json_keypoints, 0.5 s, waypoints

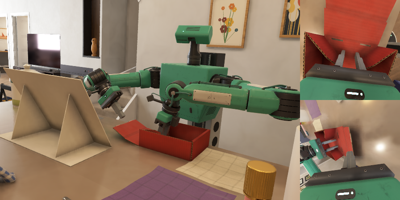R 549 -5 997, -16 69 -71, 16 -69 -70, 0. L 502 188 937, 6 -25 -97, -97 -24 0, 33. Base. Camera 1220 814 1286, -70 -68 -20, -70 71 6
{"right": {"points": [567.8, -87.6, 1081.8, 547.0, 1.6, 1003.6, 550.1, -12.3, 989.6]}, "left": {"points": [494.7, 217.9, 1052.9, 476.5, 182.2, 936.8, 527.6, 194.6, 936.9]}, "base": [0.0, 0.0, 0.000]}

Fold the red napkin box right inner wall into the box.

{"right": {"points": [571.3, -98.9, 1067.9, 550.5, -7.8, 992.0, 553.6, -21.3, 977.6]}, "left": {"points": [495.5, 217.8, 1043.2, 476.4, 182.2, 926.9, 529.7, 195.1, 927.1]}, "base": [0.1, 0.0, 0.000]}
